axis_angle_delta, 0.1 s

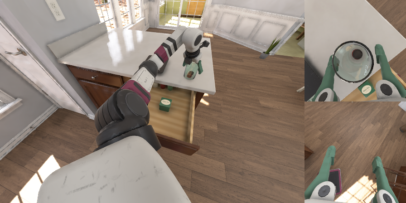R 299 -298 1187, 63 -26 -73, -34 -94 5, 100. L 562 456 985, 45 13 -88, 27 -96 0, 100. Camera 85 68 1333, 29 57 -77, 89 -46 0

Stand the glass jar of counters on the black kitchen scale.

right position: 0.0 0.0 0.0
left position: 0.0 0.0 0.0; gripper: 6.0
